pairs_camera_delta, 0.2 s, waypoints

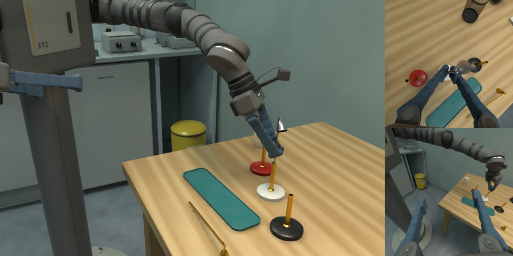R -285 -85 705, 58 0 82, 82 -6 -58, 124. L 197 54 800, 47 87 16, -36 35 -86, 3. Camera 1287, 0 -92 -39

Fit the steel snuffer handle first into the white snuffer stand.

R: position x=+0 y=+0 z=+0 | L: position x=+0 y=+1 z=+1 grip=+19
